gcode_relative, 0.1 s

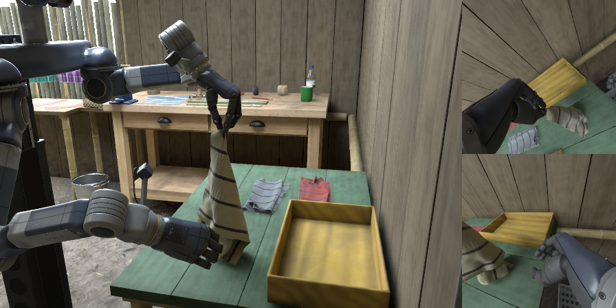R 556 -224 143, 0 71 -71, 100 0 0, 24, tips 15 27 124, 21 66 125, 4 66 125, -13 67 122, -28 69 109. L 551 -18 350, 0 1 -100, -100 0 0, 0, tips 15 -39 125, 22 -52 126, 4 -50 125, -12 -47 122, -28 -49 110. Base. Camera 816 -923 580, -25 92 -30, 97 26 -2

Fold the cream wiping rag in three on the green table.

T1 G91 G1 X0.0 Y0.0 Z0.0 A0.0 B0.0 C0.0 S23.6
